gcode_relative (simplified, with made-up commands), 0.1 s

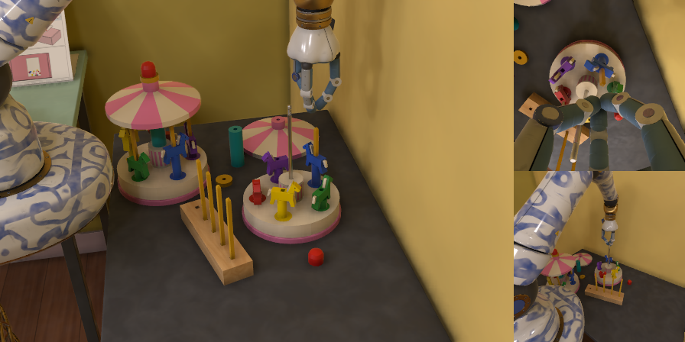R 603 74 219, 0 0 -100, 48 -88 0, 1, tips 0 -7 147, 9 4 148, -8 4 148. Base. Camera 339 -945 759, 12 83 -55, 98 -18 -4

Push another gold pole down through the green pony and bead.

G91 G1 X-11.1 Y-2.2 Z14.7 A0.0 B-0.1 C-0.7 S21.1
M100 (thumb) 0.0 -2.4 0.1
M100 (index) 1.4 1.0 -0.1
M100 (middle) -2.1 1.2 0.2
